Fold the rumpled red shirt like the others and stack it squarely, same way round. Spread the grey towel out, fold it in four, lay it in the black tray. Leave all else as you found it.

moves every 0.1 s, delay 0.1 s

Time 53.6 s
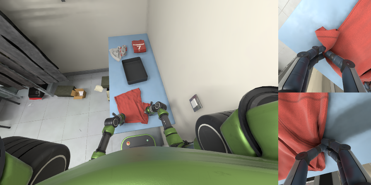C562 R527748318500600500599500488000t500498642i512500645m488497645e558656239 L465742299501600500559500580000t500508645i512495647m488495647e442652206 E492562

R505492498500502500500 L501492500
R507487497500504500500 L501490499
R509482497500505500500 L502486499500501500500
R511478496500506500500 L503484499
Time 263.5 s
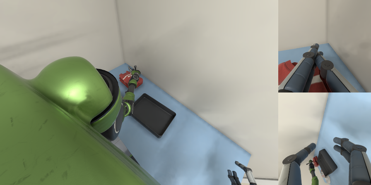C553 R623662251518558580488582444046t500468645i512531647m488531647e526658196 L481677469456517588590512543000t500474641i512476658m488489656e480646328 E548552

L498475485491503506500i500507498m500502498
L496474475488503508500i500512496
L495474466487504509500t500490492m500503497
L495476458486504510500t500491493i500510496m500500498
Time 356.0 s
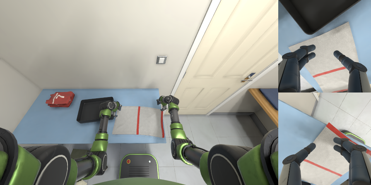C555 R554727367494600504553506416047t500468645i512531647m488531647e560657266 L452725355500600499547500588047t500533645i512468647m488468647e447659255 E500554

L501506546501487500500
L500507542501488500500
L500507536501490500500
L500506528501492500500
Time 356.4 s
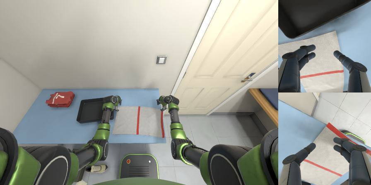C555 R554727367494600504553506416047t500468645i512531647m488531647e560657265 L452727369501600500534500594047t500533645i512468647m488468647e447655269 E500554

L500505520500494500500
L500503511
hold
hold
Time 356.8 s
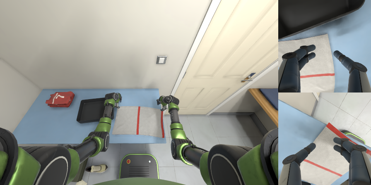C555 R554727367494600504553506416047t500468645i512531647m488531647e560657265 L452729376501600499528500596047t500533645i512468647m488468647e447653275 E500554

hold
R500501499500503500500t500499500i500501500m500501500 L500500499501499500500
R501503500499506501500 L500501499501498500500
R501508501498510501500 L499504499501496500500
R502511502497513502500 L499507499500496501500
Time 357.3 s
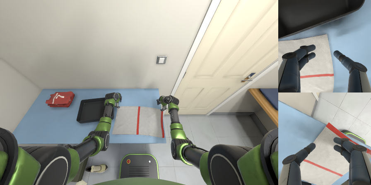C555 R555727367494600503550506414048t500467645i512532647m488532647e560657266 L452729376501600500527500596047t500533645i512468647m488468647e447653275 E500554

R502516502496517502500 L498512499500495501500
R502520502496519502500 L498516500500494501500
R502524501496521502500 L498521499501493500500
R501526500496520502500 L499523499501494500500
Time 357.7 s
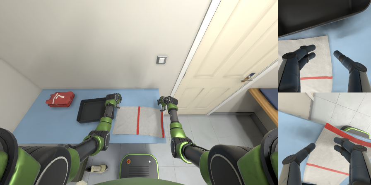C555 R555732368492600500536503407048t500467645i512532647m488532647e560656267 L451733376500600500522500598047t500533645i512468647m488468647e448653276 E500554

R501527500497516502500 L499525498501495500500
R500527500499510501500 L500525499
R500523499500505501500 L499523499
R500519498500502500500 L500518499500499500500
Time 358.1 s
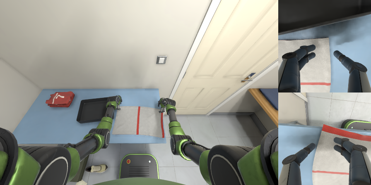C555 R556742369490599498517500401048t500467645i512532647m488532647e560655272 L451742376500600501516499599047t500533645i512468647m488468647e448651279 E500554

R500511499 L500511499
L500505499
hold
hold
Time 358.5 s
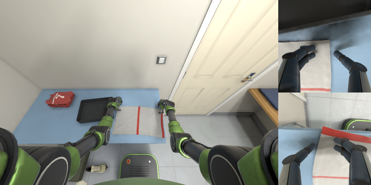C555 R555746368490599498516500401048t500467645i512532647m488532647e560654273 L451746376500600500515500599047t500533645i512468647m488468647e448651281 E500554

hold
hold
R500500499 L500500499
R500502499 L500501499
R500503499
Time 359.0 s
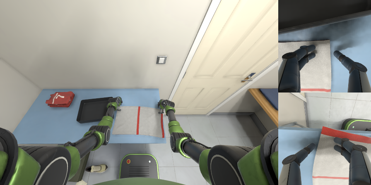C555 R555746368490599498516500401048t500467645i512532647m488532647e560654273 L451746376500600500515500599047t500533645i512468647m488468647e448650282 E500554

R500503499
R500503498 L500500499
R499503498
R499503499 L500501499
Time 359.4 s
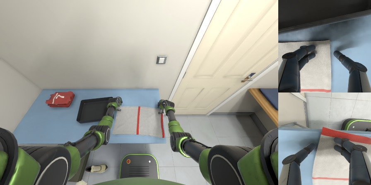C555 R555747368490599498516500401048t500467645i512532647m488532647e560654274 L451747376500600501515499599047t500533645i512468647m488468647e448650282 E500554

R499503499
L500501499
hold
hold
hold
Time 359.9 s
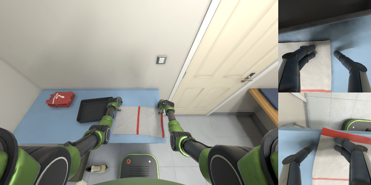C555 R555747369490599498516499401048t500467645i512532646m488532647e560654275 L451747377500600501515500599047t500533645i512468647m488468647e448650283 E500554

Rt500505500i500496501m500495500 Lt500495500i500505500m500505500
R500501498
Rt500505500i500496500m500495500 Li500505500m500505500
Rt500505500i500495500m500495500 Lt500495500i500505500m500505500
Rt500505500i500495500m500495500 Li500505500m500505500
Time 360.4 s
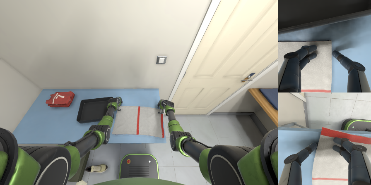C555 R555747369490599498516499401040t500472646i512530646m488527647e560654275 L451747377500600500515500599038t500528645i512473647m488473647e448650283 E500554

Rt500505500m500495500 Lt500496500i500505500m500505500
Rt500505500i500496500m500495500 Lt500496500i500505500m500505500
R499502499t500505500i500496501m500495500 L500501499t500496500i500505500m500505500
Rt500505500m500495500 Lt500496500i500505500m500505500
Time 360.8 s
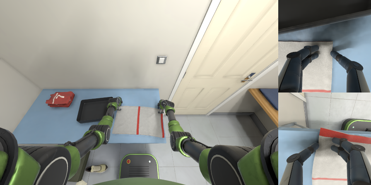C555 R555747369490599498516499401029t500478646i512526646m488522647e560654275 L451747377500600500515500599027t500523645i512479646m488478647e448650283 E500554

Rt500505500i500496501m500495500 Lt500496500i500505500m500505500
Rt500505500i500496500m500495500 Lt500496500i500504500m500505500
Rt500505500i500495500m500495500 L500501500t500496500i500504500m500506500
Rt500505500m500494500 Lt500496500i500504500
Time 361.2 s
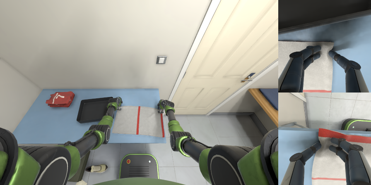C555 R555747369490599498516499401019t500484646i512523646m488517647e560654275 L451747377500600500515500599017t500518645i512484646m488483647e448650283 E500554

R500502499t500505500i500496501m500494500 Lt500496500i500504500m500506499
Rt500505500i500497501m500494500 Lt500496500i500504500m500506499
Rt500505500i500497501m500494500 Lt500496500i500504500m500505500
Rt500506500i500496501m500493499 L500501499t500496500i500504500m500505500
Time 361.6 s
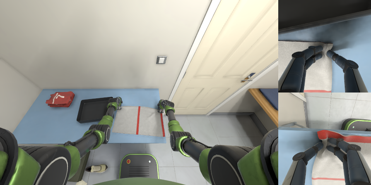C555 R555747369490599498516500401009t500490646i512518646m488512648e560654275 L451747377500600501515500599008t500513645i512489646m488489646e448650283 E500554

Rt500506500i500496501m500492499 Lt500495500i500504501m500505500
Rt500507499i500496500m500492498 Lt500495500m500506500
Rt500503499i500495500m500497499 Lt500494500i500505500m500506500
Ri500495500 Lt500493499i500506499m500507499
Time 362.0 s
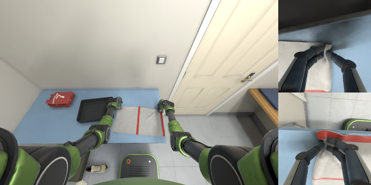C554 R555747369490599498516500401003t500492647i512515646m488510648e560654275 L451747377500600501515499599003t500511646i512491647m488492647e448650283 E500554

Lt500498499i500504499m500508499
Ri500498500 L500502499t500486493i500511495m500512494
Rt500514493i500493497m500488495 Lt500475486i500519491m500520490
R500502499t500525486i500484493m500479490 L500501499t500467479i500525486m500525485
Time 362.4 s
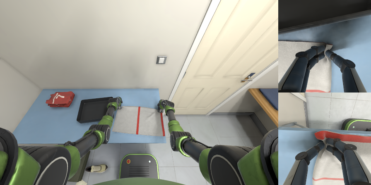C554 R555747369490599498516500401002t500492647i512512646m488510648e560654275 L451747377500600501515499599000t500510646i512493647m488494648e448650284 E500554

Rt500532479i500478489m500473485 Li500523487
hold
R500502498t500530480m500474486
Ri500481491 L500501498
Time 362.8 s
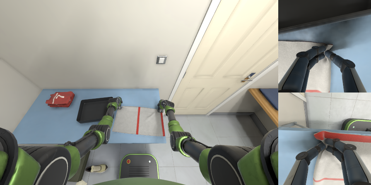C555 R555748369490599498516500401000t500495645i512510645m488509647e560654275 L451747377500600501515499599000t500509646i512495646m488495647e448650283 E500554

R500502498
hold
hold
L500502499
R500503499
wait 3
R500499498 L500498498
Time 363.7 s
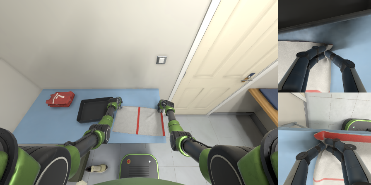C555 R555748369490599498516500401000t500495645i512510645m488509647e560654276 L451747377500600501515499599000t500509646i512495646m488495647e448650284 E500554

R500495497500500501500 L499494497
R500488495500499502500 L499488495500501499500
R500482493 L499481493
R500475489501498503500 L499475489500502498500t500470481
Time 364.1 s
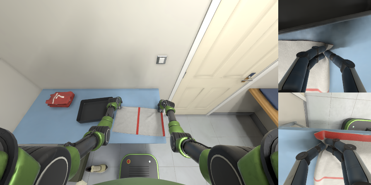C555 R555745367488599498516500401000t500495645i512509645m488509647e560655271 L451745375501600500516499599000t500508645i512495646m488495647e448652279 E500554

R500472485501498503500t500528481 L499471485500502497500
R499471480500498504500 L499471481
R499473478500499503500 L499473478500502497500
R499476475500499503500 L498476476
